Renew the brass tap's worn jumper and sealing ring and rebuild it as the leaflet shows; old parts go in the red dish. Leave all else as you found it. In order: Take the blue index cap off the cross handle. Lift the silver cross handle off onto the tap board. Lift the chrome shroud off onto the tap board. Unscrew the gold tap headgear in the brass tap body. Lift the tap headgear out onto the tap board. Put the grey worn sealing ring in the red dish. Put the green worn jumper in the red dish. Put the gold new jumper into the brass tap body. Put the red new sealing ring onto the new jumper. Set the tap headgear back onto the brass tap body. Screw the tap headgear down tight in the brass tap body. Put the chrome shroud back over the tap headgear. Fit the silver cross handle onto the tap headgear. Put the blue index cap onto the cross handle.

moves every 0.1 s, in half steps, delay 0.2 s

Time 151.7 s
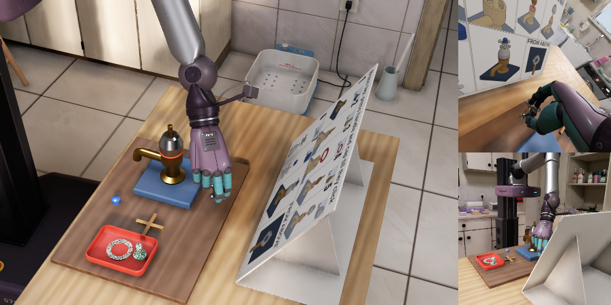C543 R500720463500600500525500403025t515527624i523566625m506569625r490540560l479539554e456606541

R456384524501486501500
R443390532501484501500r500501499l500501499
R434400537500484500500
R421418544500486500500
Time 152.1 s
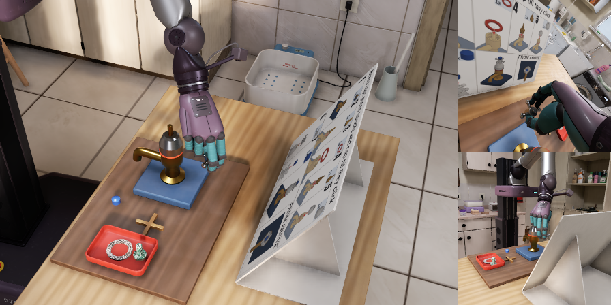C543 R495700465500600500533500406025t515527624i523567625m506569625r490541558l479540553e448586543

R416440547500486500500r499501499l500501499
R427478541501488501500
R447510530501490501500
R471522517
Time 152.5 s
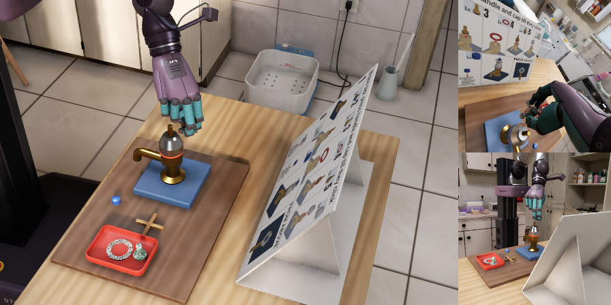C543 R482684472500600499542499409025t515527624i523567625m506569625r490542557l479541552e436568547

hold
R494506503
hold
R497502500
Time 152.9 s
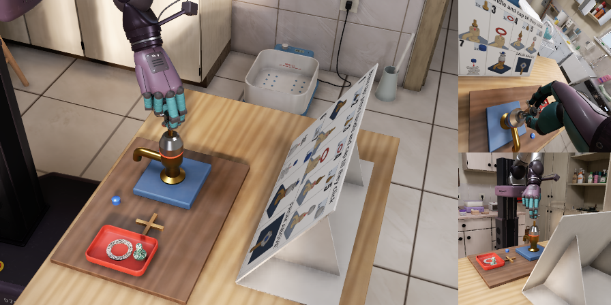C543 R476686476500600500546500411025t515527624i523567625m506569625r490542557l478542551e434565547

hold
R499504501497498497500
R500508503491494495500
R500518503t499507498r500501500
R499524501
